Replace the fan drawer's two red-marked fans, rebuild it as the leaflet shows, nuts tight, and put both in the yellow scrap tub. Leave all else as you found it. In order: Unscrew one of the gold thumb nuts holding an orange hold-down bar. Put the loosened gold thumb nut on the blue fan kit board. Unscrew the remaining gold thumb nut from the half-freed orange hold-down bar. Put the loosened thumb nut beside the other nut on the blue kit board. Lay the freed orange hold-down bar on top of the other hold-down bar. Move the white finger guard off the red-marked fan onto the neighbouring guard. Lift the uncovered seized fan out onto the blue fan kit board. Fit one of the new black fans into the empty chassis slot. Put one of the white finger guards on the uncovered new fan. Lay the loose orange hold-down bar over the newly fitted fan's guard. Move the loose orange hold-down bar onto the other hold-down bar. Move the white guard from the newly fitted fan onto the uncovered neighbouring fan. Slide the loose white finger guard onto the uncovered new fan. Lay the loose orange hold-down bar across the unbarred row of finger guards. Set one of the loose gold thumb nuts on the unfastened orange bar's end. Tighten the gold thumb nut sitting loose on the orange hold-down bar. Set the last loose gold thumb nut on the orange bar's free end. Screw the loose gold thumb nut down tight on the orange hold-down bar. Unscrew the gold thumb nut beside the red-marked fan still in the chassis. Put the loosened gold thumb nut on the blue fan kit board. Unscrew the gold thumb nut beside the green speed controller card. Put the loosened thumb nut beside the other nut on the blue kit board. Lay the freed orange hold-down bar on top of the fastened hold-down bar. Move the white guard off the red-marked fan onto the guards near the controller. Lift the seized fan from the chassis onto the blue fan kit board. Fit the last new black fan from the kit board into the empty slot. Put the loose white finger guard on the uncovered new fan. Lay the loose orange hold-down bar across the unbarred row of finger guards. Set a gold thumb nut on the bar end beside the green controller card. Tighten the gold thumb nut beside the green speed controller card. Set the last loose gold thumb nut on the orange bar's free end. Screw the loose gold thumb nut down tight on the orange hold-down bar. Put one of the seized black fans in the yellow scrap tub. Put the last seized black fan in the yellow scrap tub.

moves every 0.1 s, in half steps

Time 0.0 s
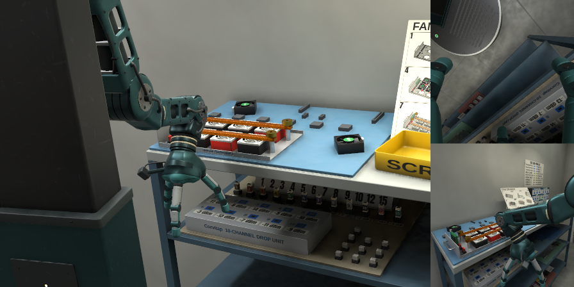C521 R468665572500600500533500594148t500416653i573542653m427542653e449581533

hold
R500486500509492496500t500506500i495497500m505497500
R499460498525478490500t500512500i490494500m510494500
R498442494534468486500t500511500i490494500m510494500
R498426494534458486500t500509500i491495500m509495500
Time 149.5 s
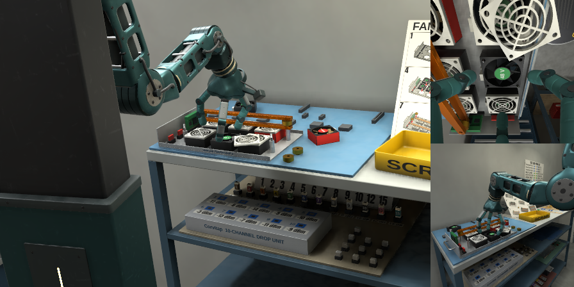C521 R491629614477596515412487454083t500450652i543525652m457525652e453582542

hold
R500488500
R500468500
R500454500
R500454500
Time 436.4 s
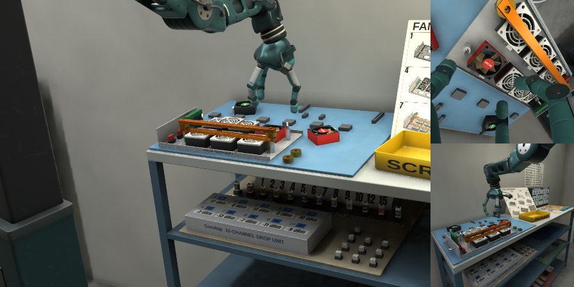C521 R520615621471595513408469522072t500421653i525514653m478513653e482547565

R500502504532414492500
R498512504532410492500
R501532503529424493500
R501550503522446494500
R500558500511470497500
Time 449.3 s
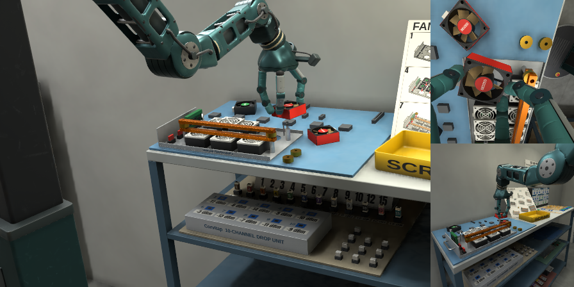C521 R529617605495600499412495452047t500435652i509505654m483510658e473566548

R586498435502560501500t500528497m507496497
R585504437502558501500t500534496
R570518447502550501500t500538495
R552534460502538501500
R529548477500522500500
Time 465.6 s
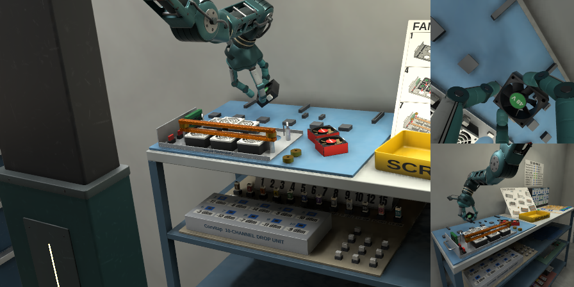C521 R517622661522595522597481485048t500487652i537521654m464521654e484558591

R511498444454400474500
R511498444453400478500
R511498444450400481500
R510500443448400487500
R508498444444400492500
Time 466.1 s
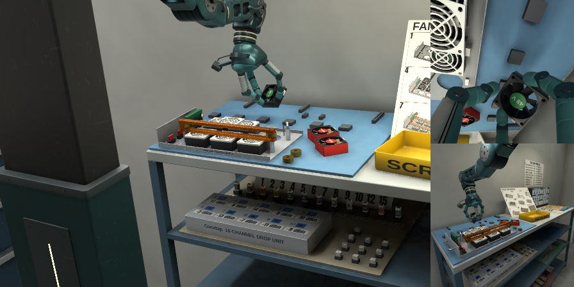C521 R521622645528596502565479573048t500487652i537521654m464521654e484549601

R508500444440400496500
R510500443439400501500
R510500443438402505500
R507502448447414507500
R505500457458428509500
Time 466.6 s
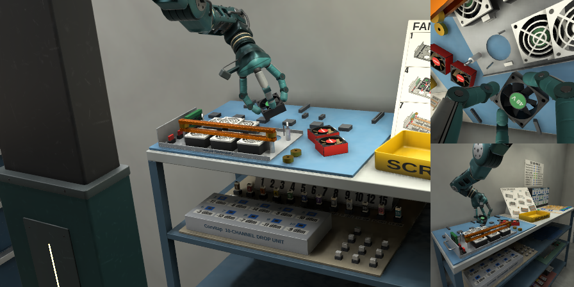C521 R525622632534592482494521598048t500487652i537521654m464521654e478548604

R505502457464436509500
R508500454464430509500
R510502445461420509500
R510502448462426510500
R508506462467444508500
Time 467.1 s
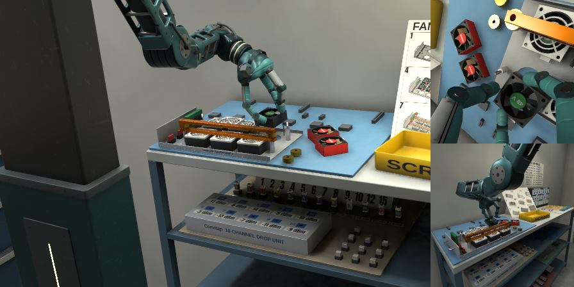C521 R527623618540588474433547558048t500487652i537521654m464521654e467569585

R506506481478466505500
R502504494
hold
hold
R494498500503500503500
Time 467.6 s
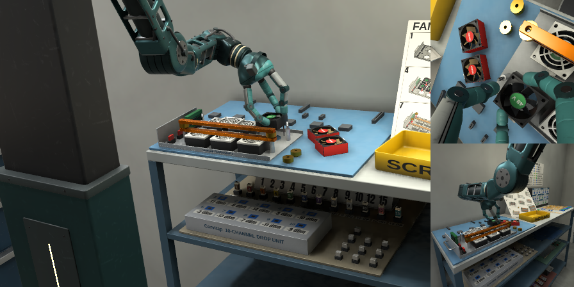C521 R528623617542587473427550547048t500487652i537521654m464521654e465572581

R492498501506500505500
hold
hold
hold
R500500500499498502500
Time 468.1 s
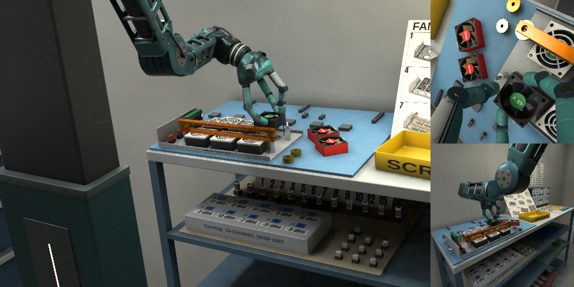C521 R527623617540588475426547548048t500487652i537521654m464521654e465573580

R500502500
R500504500
R500508500
R500512500
R498512499
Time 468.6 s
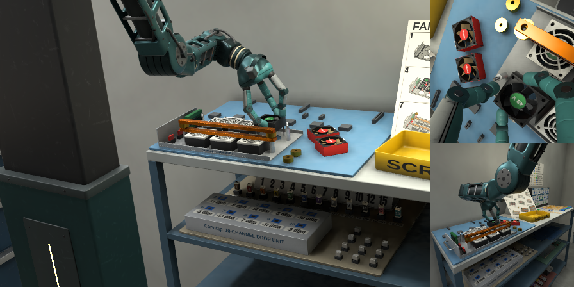C521 R527626617540588474426547548048t500487652i537521654m464521653e465573580

R500508500
hold
hold
hold
R500512500
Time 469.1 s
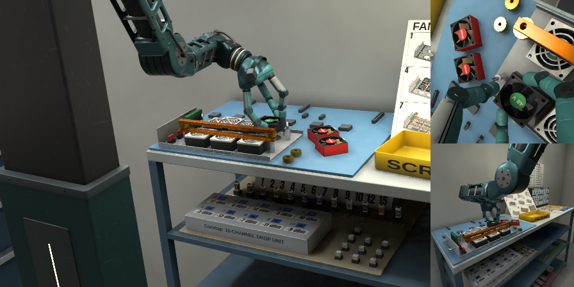C521 R527626617540588475426547548048t500487652i537521654m464521653e465573580

R500526500
R500528500
R499522502
R499512502
hold
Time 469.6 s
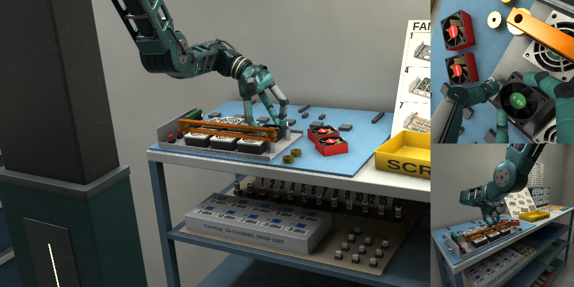C521 R527632617540588474426547548048t500487652i537521654m465520653e466572581

hold
Ri504503500m494504500
Ri508504500m492505500
Ri508505500m491505500
Rm495503500
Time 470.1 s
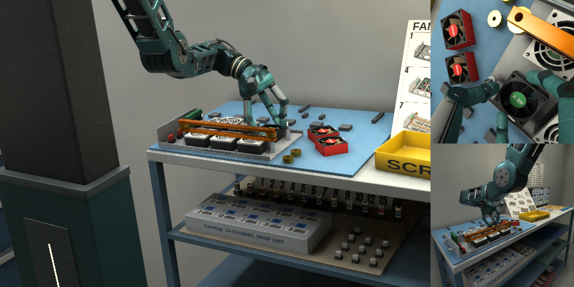C521 R527632617540588475426547548057t500487652i542524654m457525653e466572581

Ri504502500m501500500
Ri501501500
Ri500500501m503498500
Ri498499500
Ri497498500
Ri496498500
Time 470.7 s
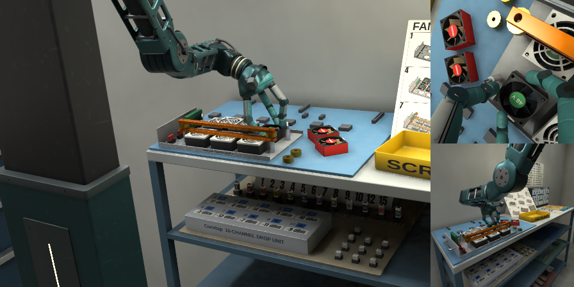C521 R526632617539588474426547548055t500487652i540523654m459524654e466572582

hold
Ri499500500
Ri501501500
Ri503502499
hold
R502500501i502501500
hold
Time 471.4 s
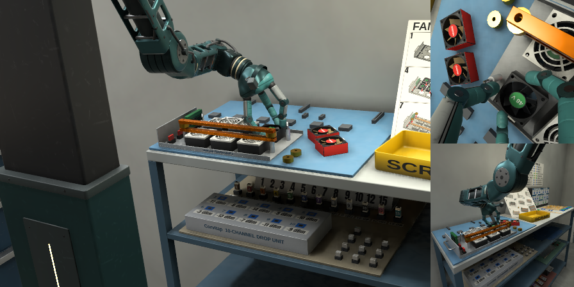C521 R527632617540588475426547548054t500487652i540523653m459524654e466572582

hold
hold
R499478502502500504500i500500501
R496460502507498514500i499499500
R490466505521496537500i499500500
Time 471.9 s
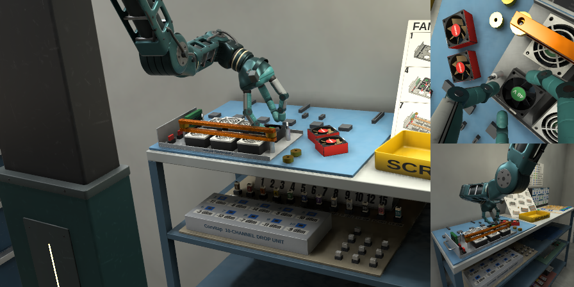C521 R526628618536590477423543548055t500487652i541523654m459524654e466573580

R485486505533494557500i500500499m499500500
R485502508533494554500i501501499m499500499
R491512508524496539500
R495512506514498520500
hold
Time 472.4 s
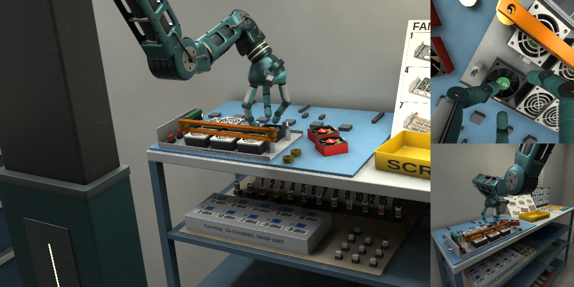C521 R522628620500600500413500550056t500487652i541524653m459524653e470574574

hold
hold
hold
hold
R501502498
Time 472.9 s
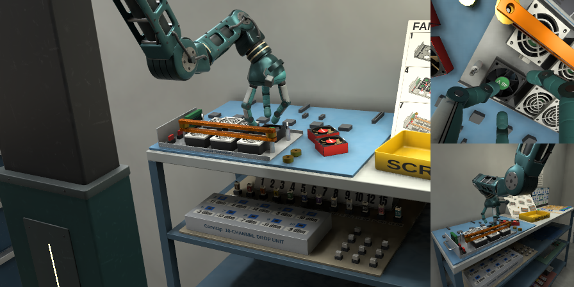C521 R522628620500600500413500550056t500487652i541524653m459524653e470574574

hold
R498500499
hold
hold
hold
Rt500496500i485491500m515492500
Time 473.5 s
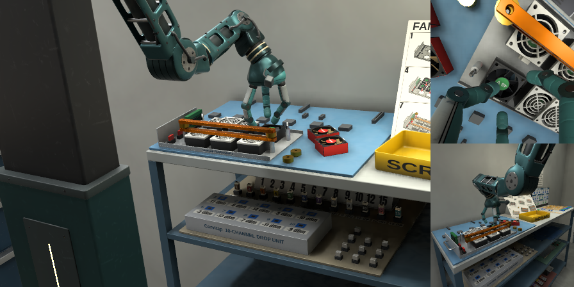C521 R522628620500600500413500550056t500487652i541524653m459524653e470574574

Ri487493501m512493502
Ri487492501m512493501
Ri487492500m513492500
Ri486492499m514492499
Rm512493498
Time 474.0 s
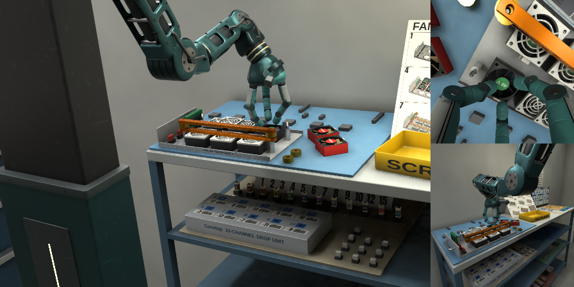C521 R522628620500600500413500550029t500483652i522512654m478513654e470574574

Rm507496499
hold
hold
R500510500
R500518500
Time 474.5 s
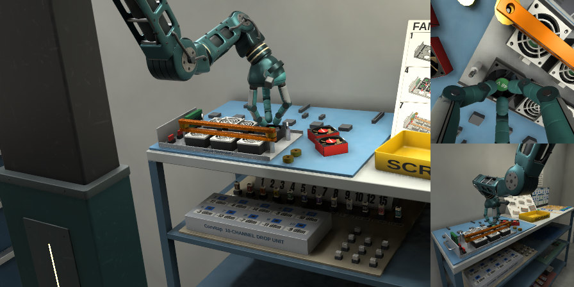C521 R522630620500600500413500550019t500483652i515509653m484509653e470574574

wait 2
R500500500
hold
R500502500
R498508499
R498514499
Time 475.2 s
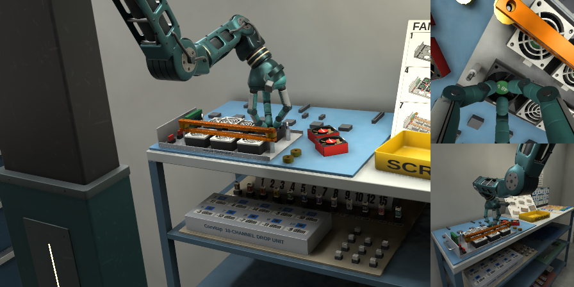C521 R522631620500600500413500550019t500483652i515509653m485509653e470574574

R500522497
R500530497
R500534497t500499501
R498536499
Rt500498502m500500501
R500532500t500497503i499500502
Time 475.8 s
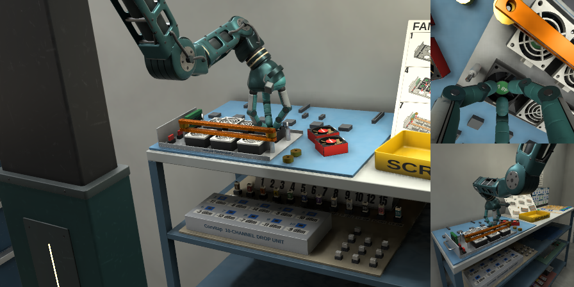C521 R522632620501600501413500550019t500483652i516509652m485509652e470574574

R500522500t500496503i499500503m500500502
R500512500
R500504500t500498500i500500499m499500500
R500498500t500498499m499500499
R500496500t500499498i501501498m499501498
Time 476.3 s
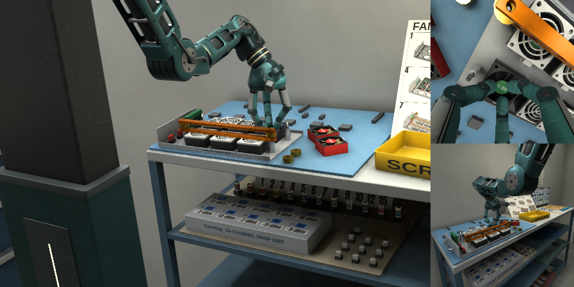C521 R522631620500600500413500550019t500482653i515509652m485509653e470575574

Rt500500498
Rt500501500i500500501m499500500
Ri500500501m500500501
R500496500t500486502i515509502m485509502
R500476500t500471500i525514500m476514500
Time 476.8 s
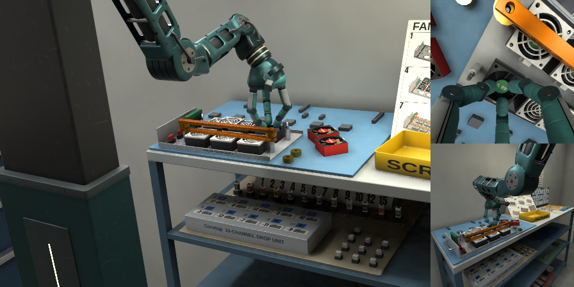C521 R522630620500600500413500550025t500479653i518510653m482511653e470574573

R500454500t500474500
R495440503500496500500m486508499
R488436508500488503500
R472444518505470507500
R454456529509452511500
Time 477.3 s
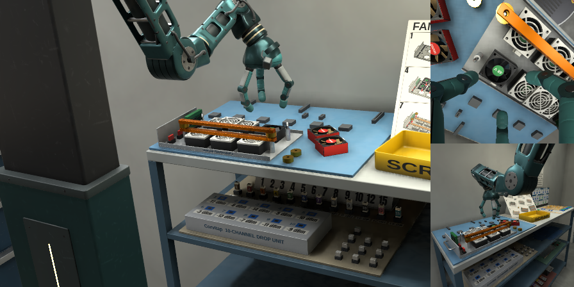C521 R519616622498600502409497540076t500453653i540523652m460523652e469574574

R434472541514432515500
R420486550518418516500
R415502551522412514500
R420512550526418512500
R439530537523438510500
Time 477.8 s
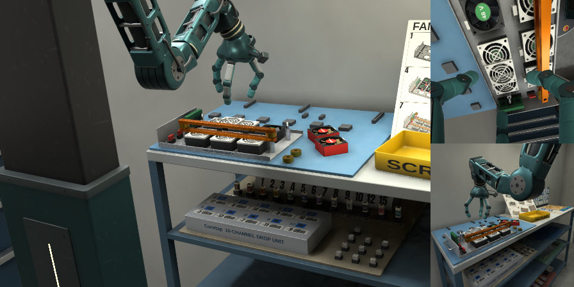C521 R499613634482598511406485471077t500453653i540523652m460523652e463578568

R461546524516460506500
R480554512510480503500
R492550506
R499532502
R500512500500500500500
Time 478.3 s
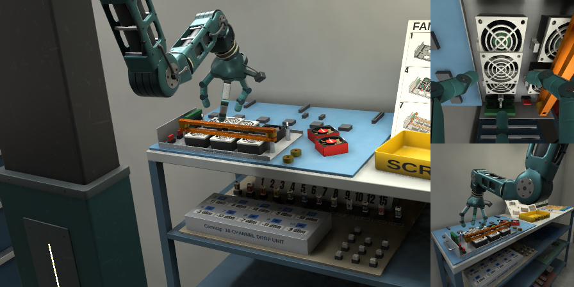C521 R493624638476596514413486452077t500453653i540523652m460523652e461580564

hold
hold
R502508501500502500500
R503518503
R502524501
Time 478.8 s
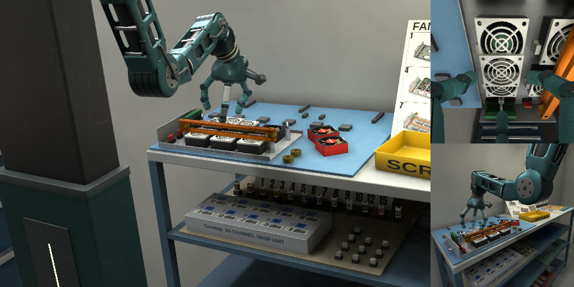C521 R493626638476596514413486452077t500453653i540523652m460523652e461580564

R503524500
R501516498
hold
hold
Rt500504500i495497500
hold
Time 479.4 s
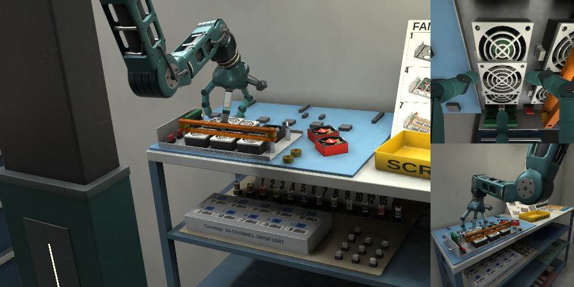C521 R494630638476596514413486452076t500454653i540523652m460523652e460580563

hold
Ri495497500
Rt500502500
Rt500503499
Rt500505499
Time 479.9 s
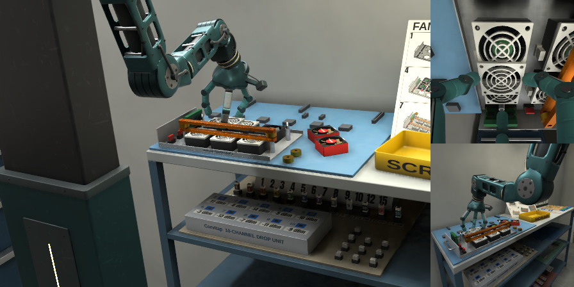C521 R494630638476596514413486452071t500456653i536521653m460523652e460580563

Rt500506499
Rt500506499
Rt500506499
hold
hold
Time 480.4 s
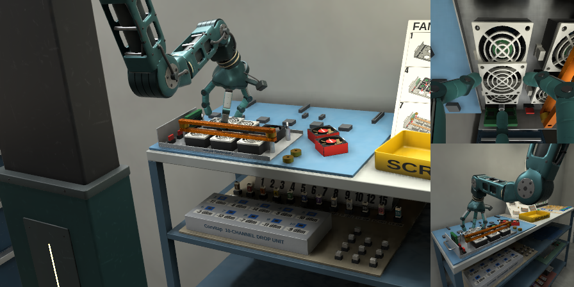C521 R494630638476596514413486452070t500458652i537521653m460523652e460580563

R511482493
R528466482
R557468464503502500500
R580484450
R590496440
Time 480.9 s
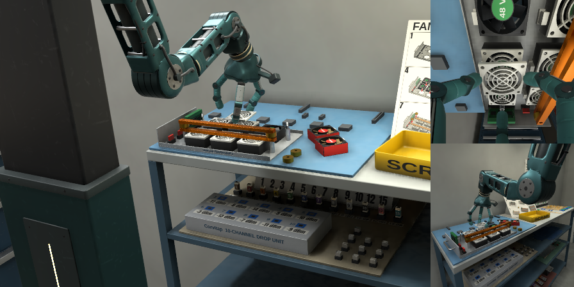C521 R502625633477596515413486453070t500459652i537521653m460523652e464580562

R589502442
R566518457
R539530476
R516524490
hold
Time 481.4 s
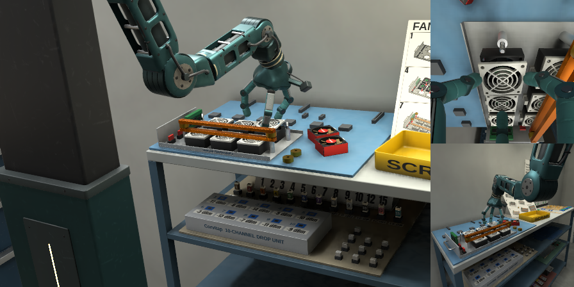C521 R519629621476596515413486453070t500459652i537521653m460523652e469579560

hold
hold
hold
R502502501495502503500
R500502503492502506500
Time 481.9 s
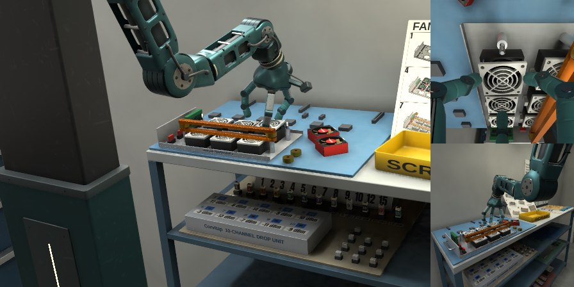C521 R519629621476596515413486453070t500459652i537521653m460523652e469579561

R502504504
R502508501
R500510500
R498508499
R498506499
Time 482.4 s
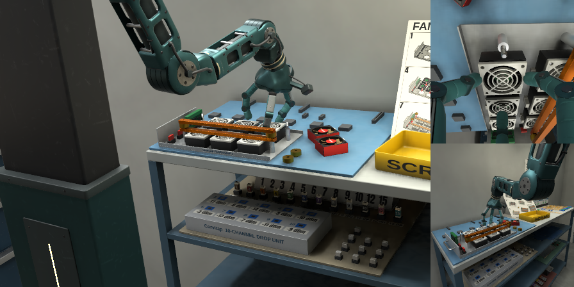C521 R519631622474596512413482454070t500459652i537521653m460523652e471578562

hold
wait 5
R499500502
hold
hold
Rt500492500i504503500
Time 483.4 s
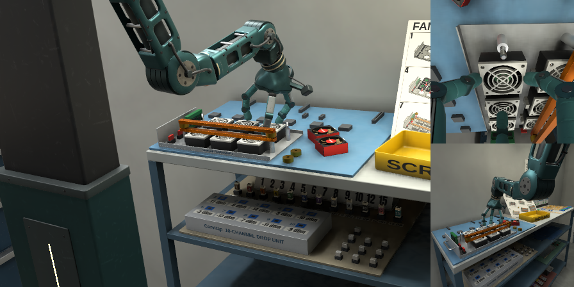C521 R519631622474596512413482454071t500459652i537521653m460523652e470578562

Rt500491500i506503500
Rt500491500i506504500
Rt500496500i503502500
Rt500500501i500500499
Rt500502500
Rt500502500
hold
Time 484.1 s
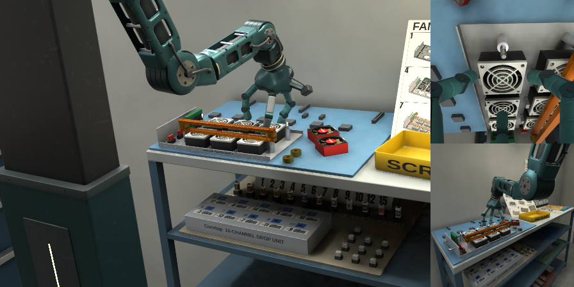C521 R519631622474596512413482454079t500452652i542524652m460523652e470578562

hold
R498478499498500499500t500502500i497498500m503498500
R494458498498502499500t500506499i493496499m507496499
R481450494495510496500t500502500i498499500m502499500
R466454487490518494500i501501500m497501500
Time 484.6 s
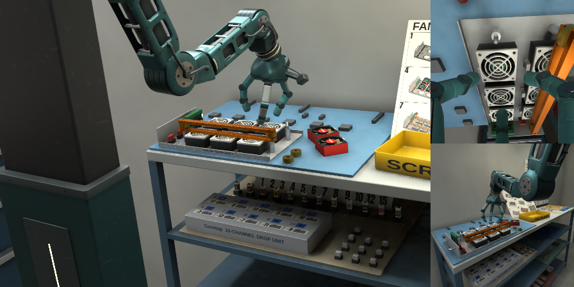C521 R517623621477597511410483459071t500455652i538522652m463521652e469579562

R442466479485530487500t500498501
R423478473483542483500
R411492469481548479500t500499500
R415498470483546480500
R434504475487538484500
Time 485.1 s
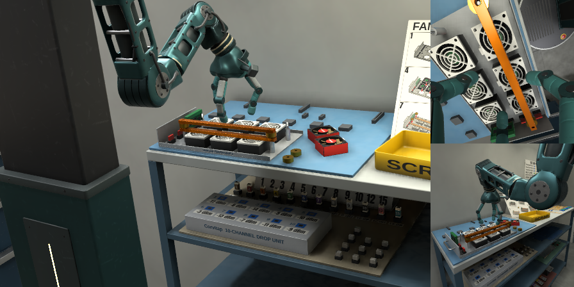C521 R497619613496600502400496497077t500453652i540523652m460523652e456582556

R457508482492526488500
R479508490495512493500
hold
hold
hold
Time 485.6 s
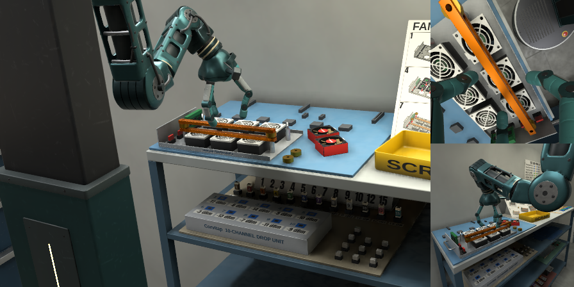C521 R493620611500600500400500505077t500453652i540523652m460523652e453583554

R499500502
Rt500495502i505503502m495503502
Rt500483503i513508503m487507503
Rt500473502i524514502m476514502
Rt500469498i524514499m476514499
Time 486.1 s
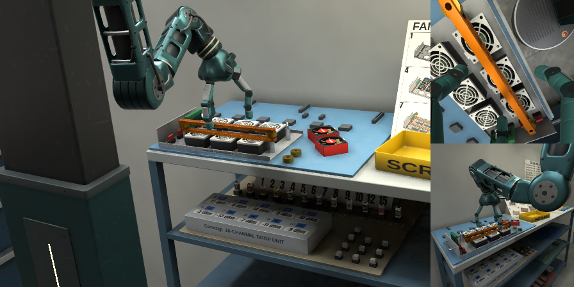C521 R493620612500600500400500505117t500432656i557533655m442533655e453583554

hold
Ri512507497m489507497
hold
hold
R500512500t500505500i498499500m502499500
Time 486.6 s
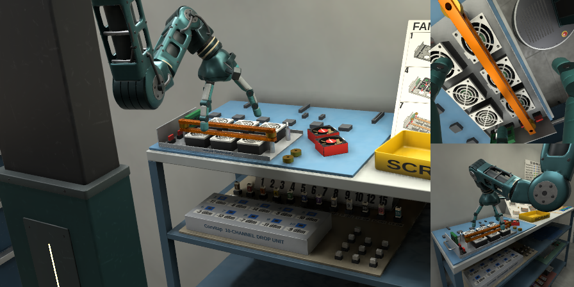C521 R493620612500600500400500505148t500416652i573542652m428542652e453583554

R500524500499502502500t500516500i492495500m508495500
R498528499t500513500i489494500m511494500
R499524502t500509500i490494500m510494500
R499516502t500504500i490494500m510494500
Rt500503500i490494500m510494500
